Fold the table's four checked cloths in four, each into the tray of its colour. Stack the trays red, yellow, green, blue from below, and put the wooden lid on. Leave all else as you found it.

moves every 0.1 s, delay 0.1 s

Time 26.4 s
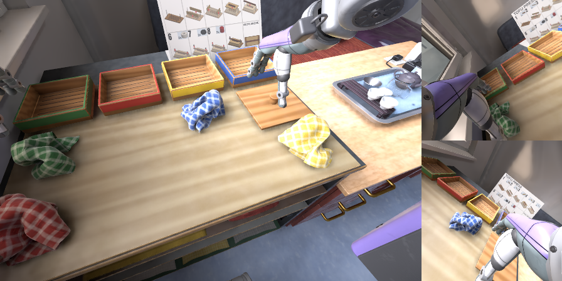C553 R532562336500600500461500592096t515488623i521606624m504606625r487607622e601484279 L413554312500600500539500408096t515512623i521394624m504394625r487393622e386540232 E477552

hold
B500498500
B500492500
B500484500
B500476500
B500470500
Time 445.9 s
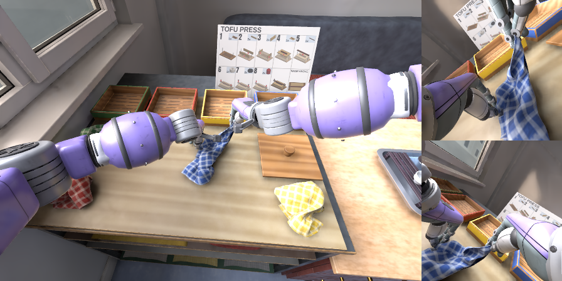C550 R521608358486596523478474594000t511552622i521547624m503553628r487547622e588529292 L490629354497600501491501400000t515462625i522448626m504449626r488447622e426568289 E500550

Lt502482493i498511496m501505497
L500503500t504467483i497521490m501510494
Lt507456473i496528485m501514492
Lt507457474
Lm502508495
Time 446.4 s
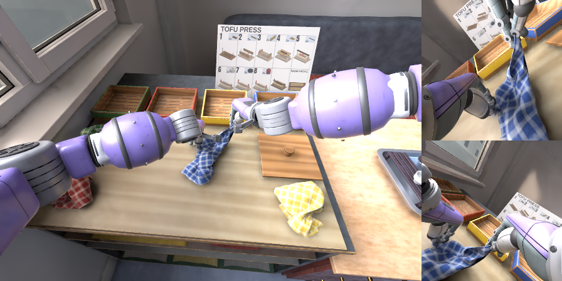C550 R521608358486596523478474594000t511552622i521547624m503553628r487547622e588529292 L490629354497600501491501400000t513458624i521450626m504456623r488453622e426568289 E500550

Lm501508495
hold
Lm501508495
hold
hold
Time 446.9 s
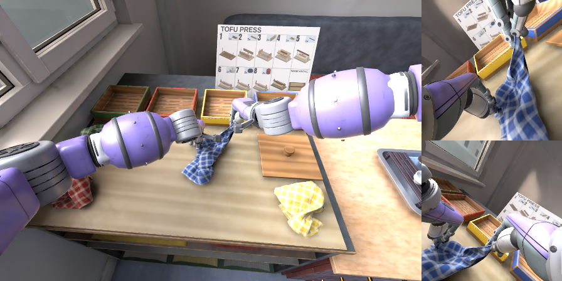C550 R521608358486596523478474594000t511552622i521547624m503553628r487547622e588529292 L490629354497600501491501400000t514457624i522450626m504457623r488453622e426568289 E500550

L499499500
L499496500
L498492500
L498488500
L498485500
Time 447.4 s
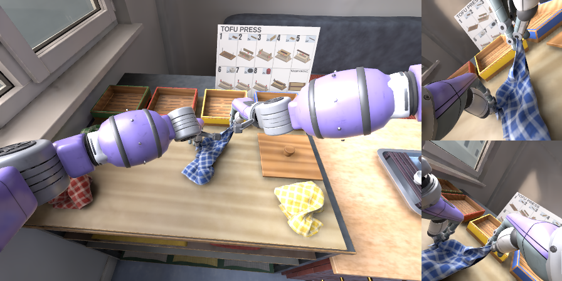C550 R521608358486596523478474594000t511552622i521547624m503553628r487547622e588529292 L489627354496600501491500400000t514457624i522450626m505457623r488453622e425567289 E500550

L498485500
L497486500
L497485500
L498485500
L498486500
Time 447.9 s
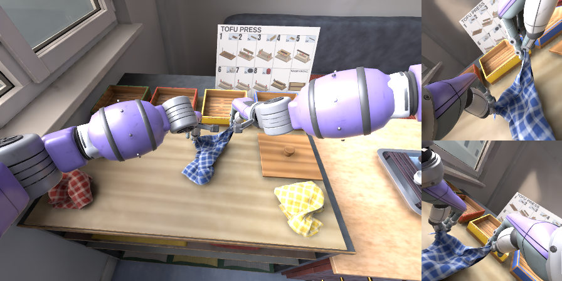C550 R521608358486596523478474594000t511552622i521547624m503553628r487547622e588529292 L488619354497600501491501400000t514457624i522450626m505457623r488453622e423564289 E500550

L498489500
L498491500
hold
L500498501
hold
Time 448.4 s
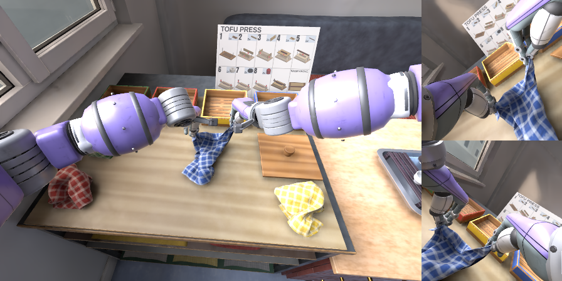C550 R521608358486596523478474594000t511552622i521547624m503553628r487547622e588529292 L487615354497600501491500400000t514457624i522450626m505457623r488453622e422562290 E500550

hold
R500494498500500501500 L499493499501500498500e495495500
R500487496499501501500 L498485497501500497500
R501478494498502502500 L496475496502500496500
R502472493498503503500 L495470495502500495500
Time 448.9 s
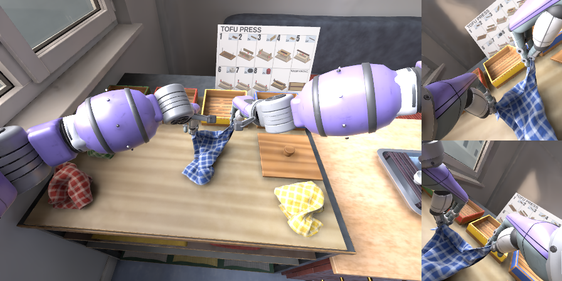C550 R520605357485596522480475595000t511552622i521547624m503553628r487547622e589527291 L487611354499600502490502400000t514457624i522450626m505457623r488453622e420561290 E500550

R503469492498503504500e509479492 L494466496503500494500
R503470491498503503500e508477492 L493466496503499493500
R503471491497503503500e507478491 L493467496503499493500e491495496
R503471492497503503500e508479490 L493466495503500494500e484486494
R504471492497503504500e509480489 L493466495503500494500e484483495
